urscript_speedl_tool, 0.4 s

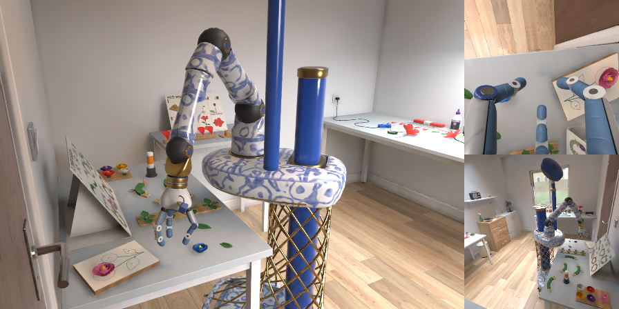R -169 514 852, -10 98 -17, -98 -8 16, 58, tips 0 -37 147, 32 18 147, -32 19 147. Base. Camera 595, 0 30 95, 100 0 0

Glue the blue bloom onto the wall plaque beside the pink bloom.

speedl(in_tool([-0.115, -0.121, -0.027, 0.16, -0.36, -0.11]), a=5)
rq_move(151)
set_thumb([0.000, 0.000, 0.000])
set_index([0.000, 0.000, 0.000])
set_middle([0.000, 0.000, 0.000])
set_base([0.000, 0.000, 0.000])
